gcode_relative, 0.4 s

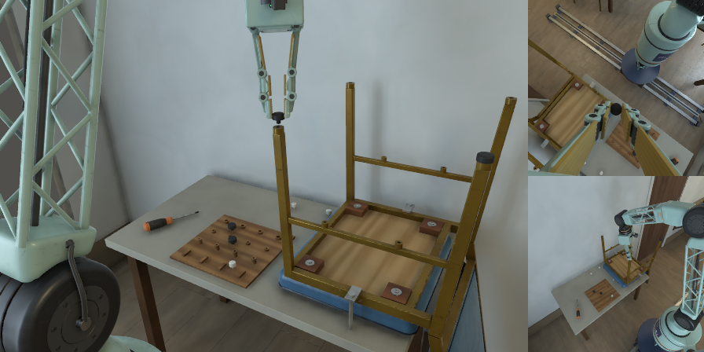R 424 -426 523, -24 8 -97, 31 95 0, 25. Base. Camera -447 -189 803, 87 -20 -44, -25 -97 -6

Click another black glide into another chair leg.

G91 G1 X1.7 Y-0.7 Z-7.6 A0.0 B0.0 C0.0 S0.0
